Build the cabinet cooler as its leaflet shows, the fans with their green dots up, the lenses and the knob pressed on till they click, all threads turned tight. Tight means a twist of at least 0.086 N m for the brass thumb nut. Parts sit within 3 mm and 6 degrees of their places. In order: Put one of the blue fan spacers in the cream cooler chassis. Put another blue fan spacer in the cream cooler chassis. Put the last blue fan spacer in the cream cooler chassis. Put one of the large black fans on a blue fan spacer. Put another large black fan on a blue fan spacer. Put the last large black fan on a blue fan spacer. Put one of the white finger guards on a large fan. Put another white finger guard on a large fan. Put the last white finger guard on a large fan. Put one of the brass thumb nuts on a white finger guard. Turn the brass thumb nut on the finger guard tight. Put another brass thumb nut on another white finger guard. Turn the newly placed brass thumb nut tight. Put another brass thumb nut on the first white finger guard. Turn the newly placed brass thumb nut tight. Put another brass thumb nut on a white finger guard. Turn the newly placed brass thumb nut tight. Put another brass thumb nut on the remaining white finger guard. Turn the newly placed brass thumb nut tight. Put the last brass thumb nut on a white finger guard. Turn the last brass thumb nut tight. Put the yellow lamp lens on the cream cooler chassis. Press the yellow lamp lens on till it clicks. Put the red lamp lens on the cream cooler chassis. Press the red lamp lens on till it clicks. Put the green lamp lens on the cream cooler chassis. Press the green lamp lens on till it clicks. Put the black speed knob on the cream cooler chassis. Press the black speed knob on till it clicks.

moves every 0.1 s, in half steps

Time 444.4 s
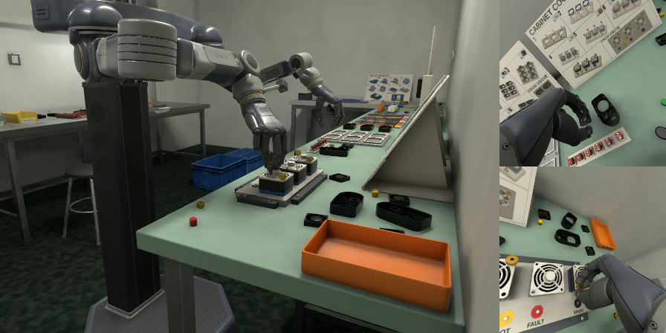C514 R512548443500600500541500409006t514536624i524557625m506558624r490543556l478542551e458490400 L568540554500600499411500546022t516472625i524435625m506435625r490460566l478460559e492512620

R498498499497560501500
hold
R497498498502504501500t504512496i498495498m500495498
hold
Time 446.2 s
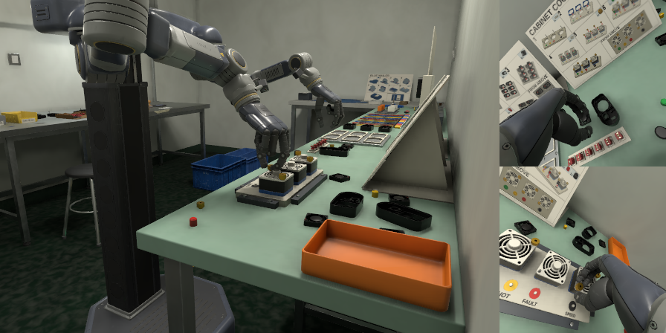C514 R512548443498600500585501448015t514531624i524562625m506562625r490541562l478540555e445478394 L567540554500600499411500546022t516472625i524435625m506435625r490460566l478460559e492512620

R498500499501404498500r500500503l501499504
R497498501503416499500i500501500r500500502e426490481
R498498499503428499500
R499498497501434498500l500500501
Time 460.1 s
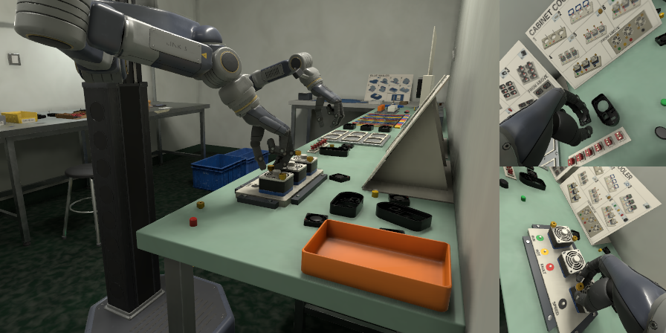C514 R512548443499600499597501522016t515531624i524562625m506562625r491541565l478539559e427477388 L568540554500600499411500546022t516472625i524435625m506435625r490460566l478460559e492512620

R499498497501436498500i500501500e482548490
R500498500501436498500l501500501
R498498499500434500500
R498498499500422500500
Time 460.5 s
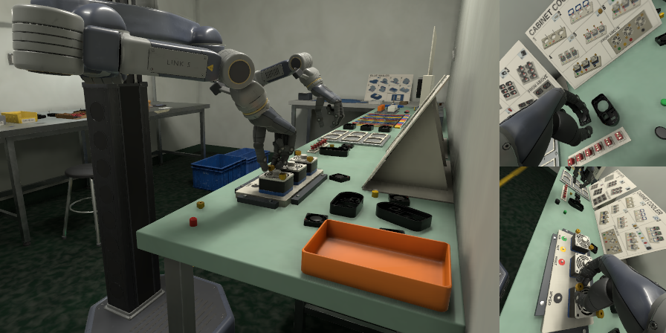C514 R512548442499600500575501566017t515531624i524563625m506562625r491541566l479539560e426489387 L568540554500600499411500547022t516472625i524435625m506435625r490460566l478460559e492512620

R498500499500410500500
R499500502500402500500e573536521
R499500502500396500500
R500500500500390500500e601500540
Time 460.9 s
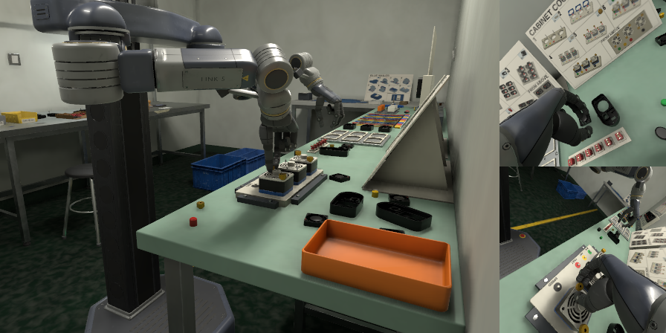C514 R512547442500600500522500597017t515531624i524563625m506563625r491541566l479539560e440498391 L568540554500600500411500546022t516472625i524435625m506435625r490460566l478460559e492512620

R500500500500390500500
R500498500498390499500e602484557
R498500499497390501500e589476561
R498500499497420501500e568472549
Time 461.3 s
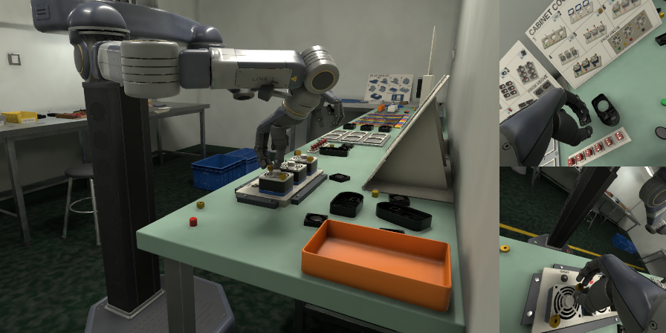C514 R512548442500600501434499575017t515531624i524563625m506563625r491540566l479539560e461495402 L568540554500600499411500546022t516472625i524435625m506435625r490460566l478460559e492512620

R498498499497464501500
hold
hold
hold
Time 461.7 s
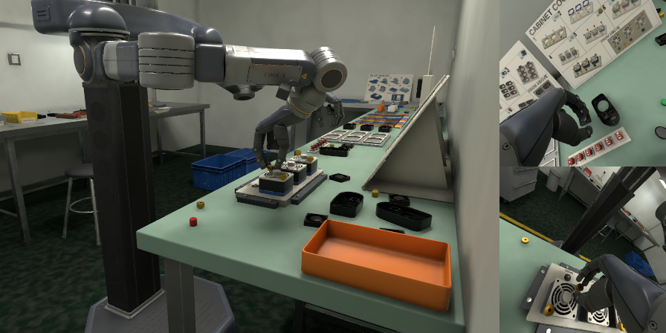C514 R512547442499600500423499564017t515531624i524563625m506563625r491540566l479539560e464493405 L568540554500600499411500546022t516472625i524435625m506435625r490460566l478460559e492512620

Rt500503500i500496500m500496500
hold
Rt500503500i500496500m500496500
Rt500503500i500496500m501500500
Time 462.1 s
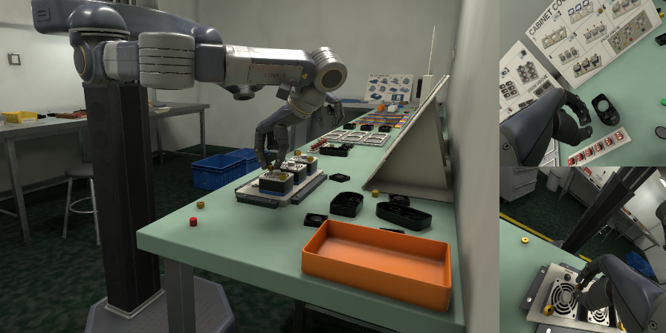C514 R512548442499600500423500564011t515533624i524560625m506560625r491540566l479539560e464493405 L568540554500600499411500547022t516472625i524435625m506435625r490460566l478460559e492512620

Rt500503500m500501500
Rt500503499i499498499m500497499
Rt501511496i498495498m499492497r499500498l500500498
Rt502514495i498493497m500491496r499500497
Rl500500497
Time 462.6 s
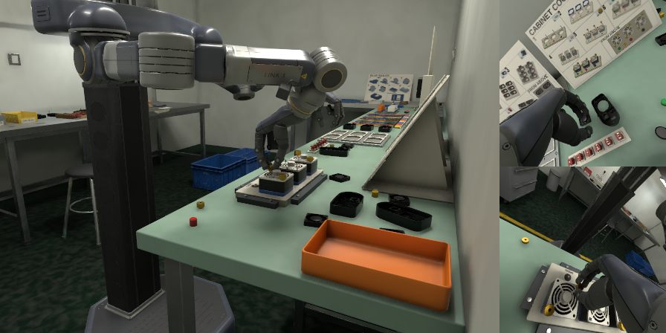C514 R512548442499600500423500564008t515536623i524558625m506559625r490540564l479539558e464493405 L568540554500600499411500546022t516472625i524435625m506435625r490460566l478460559e492512620

Rm500492497r500500497e501522503
Rr500500497l501500497e502532504
R498500499500518500500
R498500499498560499500t501513496r500500497l501501498
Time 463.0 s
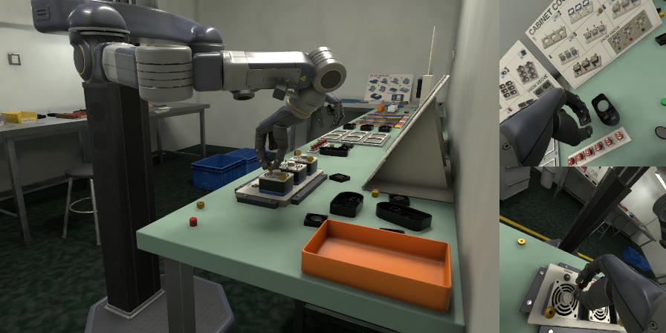C514 R512548442499600499431500573008t516536624i524558625m507559625r490540561l479540555e463498405 L568540554500600499411500546022t516472625i524435625m506435625r490460566l478460559e492512620

R496500499498594499500t501515495i499493498m499491496l500500498
R497500498501608498500t501517494i498491497m499490496r500501497l500500498
R497500498501610498500t502520493i498491497m499489495l500500498e404522452
R497500501500610500500r500501498l500501498
